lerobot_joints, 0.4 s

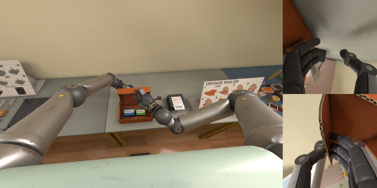R joints 60 39 -121 125 62 -42 -134, 512 -11 245, 84 49 -24, -28 1 -96, 0, tips 0 -9 146, 23 7 148, 0 6 147, -23 5 145. L joints 67 8 -106 35 -36 46 -47, 620 -26 48, -11 -75 -66, 99 -2 -14, 42, tips 0 31 145, 23 -28 147, 0 -29 146, -23 -29 147. Torso joints 925. Base. Head -5 54. Camera 128 -6 762, 58 -5 -81, -8 -100 0
{"right_j1.pos": 59.5, "right_j2.pos": 39.2, "right_j3.pos": -121.1, "right_j4.pos": 124.6, "right_j5.pos": 62.1, "right_j6.pos": -41.6, "right_j7.pos": -133.8, "right_grip.pos": 0, "right_thumb_x.pos": 0.0, "right_thumb_y.pos": -8.9, "right_thumb_z.pos": 145.5, "right_index_x.pos": 23.0, "right_index_y.pos": 6.7, "right_index_z.pos": 147.6, "right_middle_x.pos": 0.0, "right_middle_y.pos": 5.9, "right_middle_z.pos": 147.2, "right_ring_x.pos": -23.0, "right_ring_y.pos": 4.8, "right_ring_z.pos": 145.3, "left_j1.pos": 66.5, "left_j2.pos": 8.2, "left_j3.pos": -106.1, "left_j4.pos": 34.8, "left_j5.pos": -35.9, "left_j6.pos": 45.7, "left_j7.pos": -46.8, "left_grip.pos": 33, "left_thumb_x.pos": 0.0, "left_thumb_y.pos": 31.0, "left_thumb_z.pos": 144.6, "left_index_x.pos": 23.0, "left_index_y.pos": -28.5, "left_index_z.pos": 146.8, "left_middle_x.pos": 0.0, "left_middle_y.pos": -29.0, "left_middle_z.pos": 146.3, "left_ring_x.pos": -23.0, "left_ring_y.pos": -29.2, "left_ring_z.pos": 146.7, "t1.pos": 925.3, "forward.pos": 0.0, "left.pos": 0.0, "turn_left.pos": 0.0, "pan.pos": -4.6, "tilt.pos": 54.3}

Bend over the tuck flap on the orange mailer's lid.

{"right_j1.pos": 40.9, "right_j2.pos": 30.7, "right_j3.pos": -116.1, "right_j4.pos": 99.2, "right_j5.pos": 79.5, "right_j6.pos": -6.9, "right_j7.pos": -149.6, "right_grip.pos": 0, "right_thumb_x.pos": 0.0, "right_thumb_y.pos": 18.8, "right_thumb_z.pos": 129.1, "right_index_x.pos": 23.0, "right_index_y.pos": -11.2, "right_index_z.pos": 139.4, "right_middle_x.pos": 0.0, "right_middle_y.pos": -7.7, "right_middle_z.pos": 141.2, "right_ring_x.pos": -23.0, "right_ring_y.pos": -6.6, "right_ring_z.pos": 140.0, "left_j1.pos": 66.5, "left_j2.pos": 8.5, "left_j3.pos": -105.8, "left_j4.pos": 35.3, "left_j5.pos": -36.0, "left_j6.pos": 45.2, "left_j7.pos": -46.8, "left_grip.pos": 33, "left_thumb_x.pos": 0.0, "left_thumb_y.pos": 30.6, "left_thumb_z.pos": 144.6, "left_index_x.pos": 23.0, "left_index_y.pos": -29.7, "left_index_z.pos": 146.5, "left_middle_x.pos": 0.0, "left_middle_y.pos": -29.0, "left_middle_z.pos": 146.3, "left_ring_x.pos": -23.0, "left_ring_y.pos": -29.3, "left_ring_z.pos": 146.6, "t1.pos": 924.6, "forward.pos": 0.0, "left.pos": 0.0, "turn_left.pos": 0.0, "pan.pos": -4.6, "tilt.pos": 54.3}
